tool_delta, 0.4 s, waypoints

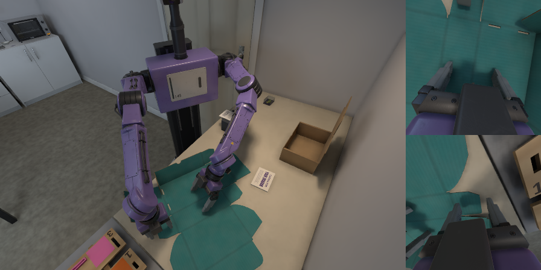R -191 695 271, 5 100 3, -88 6 -47, 60. L -52 705 392, -44 87 -23, -46 0 89, 94. Base. Camera 725, -4 68 74, 100 6 0

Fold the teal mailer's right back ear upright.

R503500508500500500500 L495501515500499500501
